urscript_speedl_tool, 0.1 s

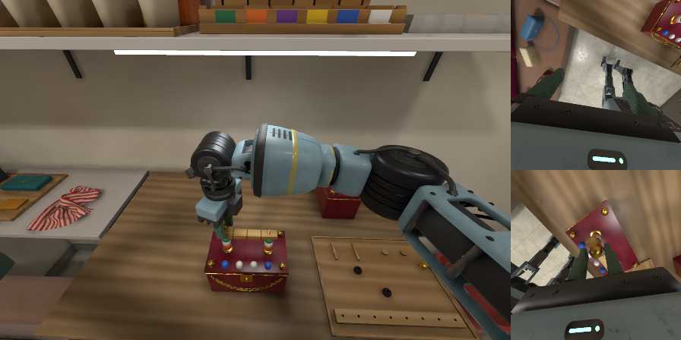R -75 410 309, -1 100 0, 39 1 92, 30. L -326 203 98, 0 100 0, 99 0 12, 110. Base. Head -7 37. Camera 1409, 0 60 80, 100 0 0

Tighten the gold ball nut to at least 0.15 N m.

speedl(in_tool([0.000, 0.000, 0.000, 0.00, 0.00, 0.00]), a=5) # right
rq_move(255) # right
speedl(in_tool([0.000, 0.000, 0.000, 0.00, 0.00, 0.00]), a=5) # left
rq_move(0) # left
set_base([0.000, 0.000, 0.00])
set_head([0.00, 0.00])
